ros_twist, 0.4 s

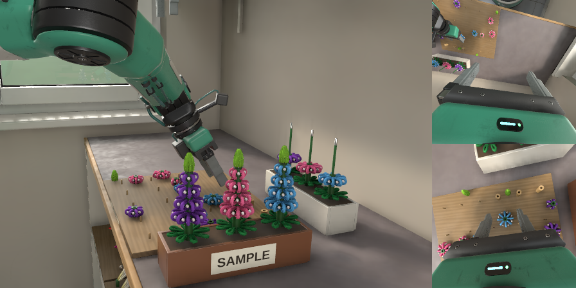R 648 -231 77, 51 -3 -86, -3 -100 1, 57. L 625 61 432, 0 0 -100, 0 100 0, 110. Base. Camera 315 -996 358, 38 89 -25, 92 -39 2

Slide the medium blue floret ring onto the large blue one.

right_twist: {linear: {x: -0.005, y: -0.001, z: -0.002}, angular: {x: 0.02, y: -0.01, z: 0.00}}
right_gripper: {position: 0.057}
left_twist: {linear: {x: 0.001, y: 0.001, z: 0.000}, angular: {x: 0.00, y: 0.00, z: 0.00}}
left_gripper: {position: 0.110}
cmd_vel: {linear: {x: 0.000, y: 0.000}, angular: {z: 0.000}}
